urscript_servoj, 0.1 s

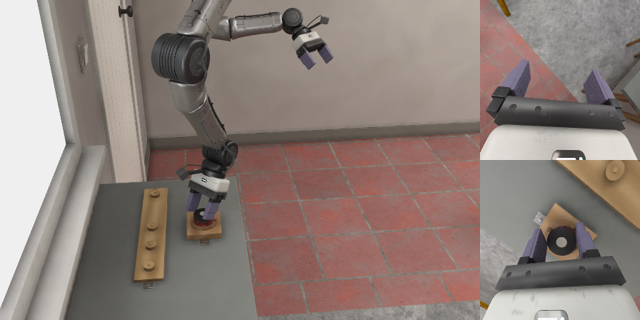R joints -46 44 -34 90 5 -60 5, -121 -433 64, -35 -35 -87, -71 71 0, 51. L joints -26 2 -1 121 42 -65 127, 314 131 265, 47 -60 -64, -75 -65 6, 94. Torso joints 629. Base. Camera -108 -1610 911, 7 86 -51, 100 -9 -1
servoj([-0.7959, 0.7659, -0.5925, 1.5709, 0.0856, -1.0447, 0.0818]) # right
rq_move(116) # right
servoj([-0.4492, 0.0294, -0.0160, 2.1152, 0.7306, -1.1289, 2.2111]) # left
rq_move(0) # left
set_torso([0.629])
set_base([0.000, 0.000, 0.0000])

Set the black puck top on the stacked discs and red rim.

servoj([-0.7852, 0.7567, -0.5962, 1.5497, 0.0849, -1.0347, 0.0768]) # right
rq_move(117) # right
